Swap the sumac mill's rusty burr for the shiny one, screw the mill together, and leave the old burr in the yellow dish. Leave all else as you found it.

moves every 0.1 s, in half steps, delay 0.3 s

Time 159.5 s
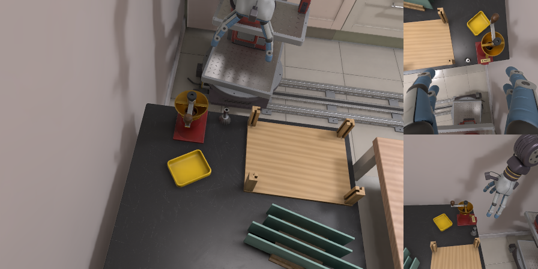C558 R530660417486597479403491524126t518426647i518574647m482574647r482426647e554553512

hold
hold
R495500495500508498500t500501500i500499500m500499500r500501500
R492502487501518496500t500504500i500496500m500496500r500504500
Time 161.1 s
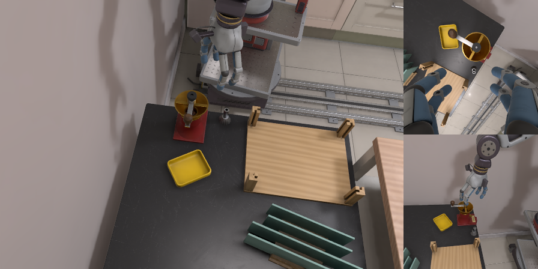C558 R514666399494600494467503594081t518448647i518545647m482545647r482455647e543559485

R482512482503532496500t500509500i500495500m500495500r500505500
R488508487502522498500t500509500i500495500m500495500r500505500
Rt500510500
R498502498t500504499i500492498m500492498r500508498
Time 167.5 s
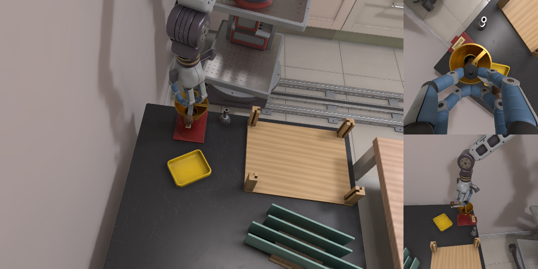C558 R495689394500600500571500430020t518483646i518519646m482505641r482495641e526565461

R520498501500380500500
R519498506500382500500
R517498510500382500500
R514498512500388500500
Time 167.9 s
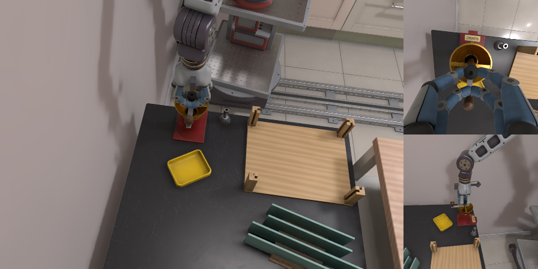C558 R498689393500600500600500500020t518483646i518519646m482505641r482495641e528565460

R507498509500430500500
R503498506500474500500
hold
hold
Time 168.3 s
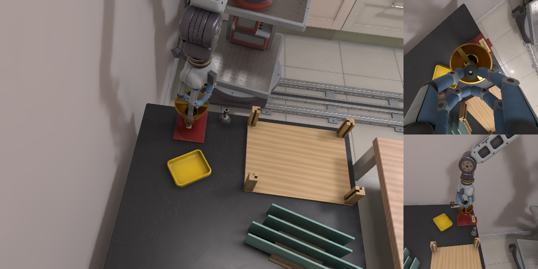C558 R502689395500600500559500581020t518483646i518519646m482505641r482495641e530564461

R500498500500504500500t500525488i500465482m500478487r500522487
Rt500509497i500487496m500492497r500508497
R500498500502506500500t500499500i500500501m500499500r500501500
R500498500502506500500i500501500m500500499r500500499
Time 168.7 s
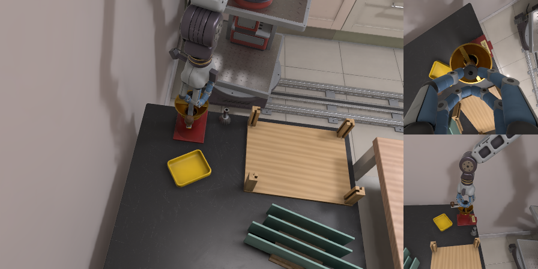C558 R502689395500600500555500583020t518483646i518518646m482505641r482495641e530564461

R500500500500510502500t500500499m500500499r500500499
R498500498500520502500t500500499i500500499m500500499r500500499
R493500495500558500500t500499500i500502500m500502500r500498500
R487500492500596500500t500495500i500505500m500509502r500491502
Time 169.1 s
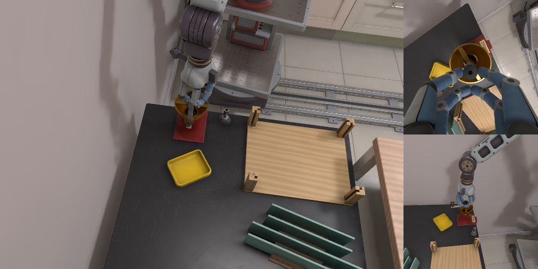C558 R502689395500600500559500581025t518480646i518520647m482507642r482493642e530564461

R485500490500616500500t500494500m500513503r500487503
R483500492500620500500m500514504r500486504
R482500498500620500500t500499500i500501500m500510503r500490503
R482500502500620500500t500501500m500506502r500494502
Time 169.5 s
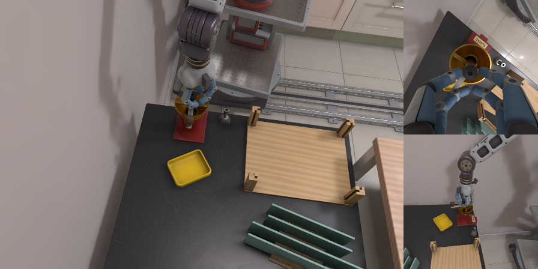C558 R500689394500600500591500542031t518477646i518523646m482511642r482489642e529565461

R483500506500620500500m500503501r500497501
R485500510500620500500m500502501r500498501
R488500514500620500500
R490500517500618500500
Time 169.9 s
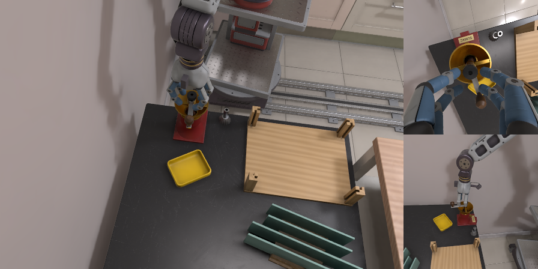C558 R497689393500600500594500465035t518474646i518525646m482523646r482477646e527566460

R494500519500618498500
R498500518500620498500
R502500516502620500500
R506500517502620500500
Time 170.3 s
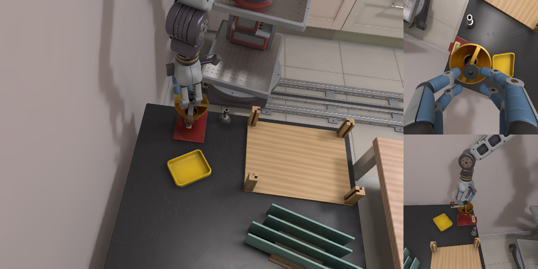C558 R494689397500600500522500402035t518474646i518525646m482525647r482475647e526565462

R510500517500620500500
R512500515500620500500
R515500508502620500500
R517498504500620500500
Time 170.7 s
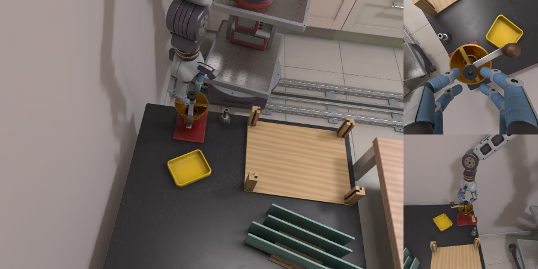C558 R495689400500600500437500422035t518475646i518525646m482525647r482475647e526563464

R518500502500618500500
R520500499500618500500
R519502493502620500500
R515500490500620500500
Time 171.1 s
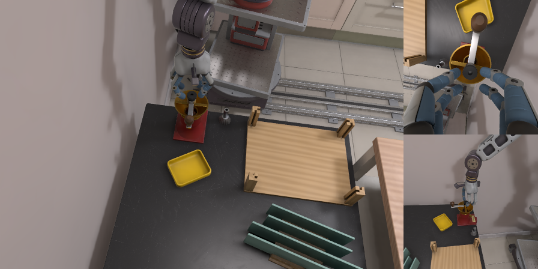C558 R498688402500600500401500489035t518475646i518525646m482525647r482475647e528562465

R512500486500620500500
R510498485500620500500
R506502483500620498500
R502500484500612498500
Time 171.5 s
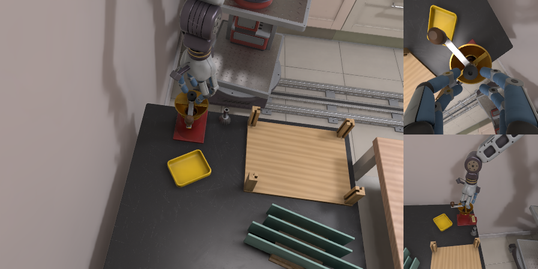C558 R502689401500600500437500577035t518475646i518525646m482525647r482475647e530561465

R500500488500570500500
R501500496500526500500
R500500500
hold
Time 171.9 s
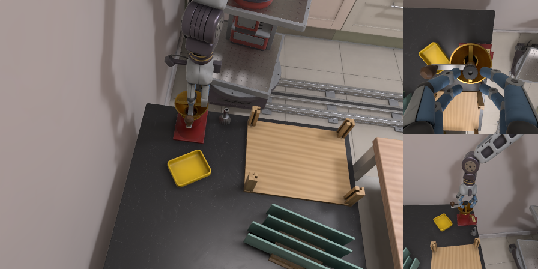C558 R503689397500600500514500599035t518475646i518525646m482525647r482475647e530563463

Ri500499501m500498500r500502500
R500500500500498500500t500504501i500495501m500495500r500505500
R500500502502494500500t500508501i500492500m500495500r500505500
R500500502502490500500t500510501i500494500m500495500r500505500
R500500502500480500500t500505500i500494500m500494500r500506500
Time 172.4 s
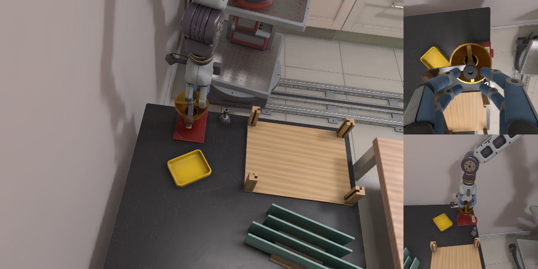C558 R503689397500600500519500598034t518475646i518525646m482524647r482476647e530563463

R499500510498442500500t500503498i500495498m500496498r500504498
R498500516500404500500t500509496i500485494m500488495r500512495
R494500517500384500500t500515493i500478490m500482491r500518491
R490500515498380500500t500518493i500477490m500482492r500518492
